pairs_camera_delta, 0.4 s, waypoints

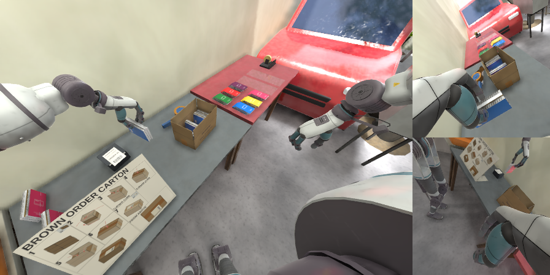R 437 35 608, 25 61 75, -96 6 27, 37, tips 21 29 153, 29 86 154, 6 86 154. L -344 -71 669, -1 65 76, -51 65 -56, 25, tips 22 -37 152, 30 -82 154, 6 -82 154. Base. Head -14 52. Camera 770, 0 -62 -78

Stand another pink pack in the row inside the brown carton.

R: position x=+0 y=+0 z=+0 rotation rx=+0.0 ry=-0.1 rz=+0.1 grip=-1 thumb thumb_x=+0 thumb_y=+0 thumb_z=+0 index index_x=+0 index_y=+0 index_z=+0 middle middle_x=+0 middle_y=+0 middle_z=+0 | L: position x=+126 y=-73 z=+30 rotation rx=-0.5 ry=+0.3 rz=+0.4 grip=-15 thumb thumb_x=+2 thumb_y=-18 thumb_z=-5 index index_x=-1 index_y=+13 index_z=-4 middle middle_x=+0 middle_y=+6 middle_z=-3 | base forward=+0 left=+0 turn_left=+0.0 | head pan=-0.1 tilt=+0.0
